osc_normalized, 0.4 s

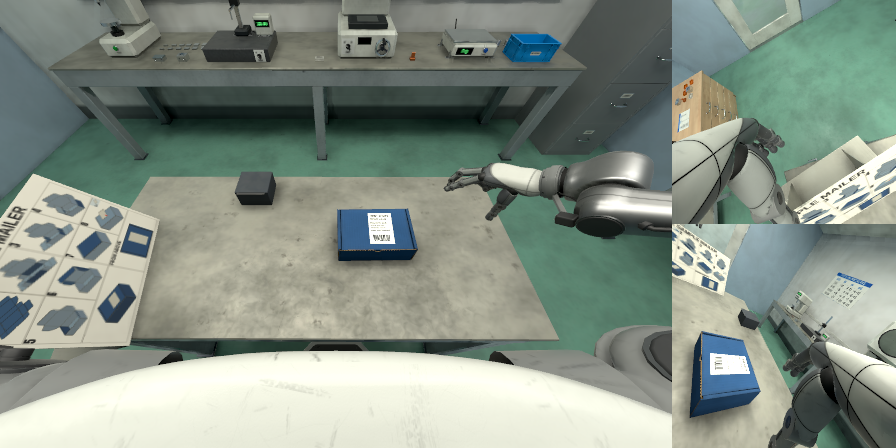R 490 -343 234, 18 17 -97, 67 70 25, 104, tips 9 -10 133, 26 112 135, 7 113 135, -11 44 71. L 338 800 355, 12 -48 -87, 22 -84 50, 104, tips 9 10 133, 25 -113 135, 6 -112 135, -11 -113 131. Base. Head 0 56. Camera 124 -3 677, 56 0 -83, 0 -100 0

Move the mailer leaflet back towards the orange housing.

[0.000, 0.015, 0.005, 0.000, 0.000, 0.000, -1.00, 0.000, 0.000, 0.000, 0.000, 0.000, 0.000, 0.000, 0.000, 0.000, 0.000, 0.000, 0.000, -0.001, 0.017, -0.012, -0.003, 0.000, 0.000, -1.00, 0.000, 0.000, 0.000, 0.000, 0.000, 0.000, 0.000, 0.000, 0.000, 0.000, 0.000, 0.000, 0.000, 0.002, 0.000, 0.000, 0.000]
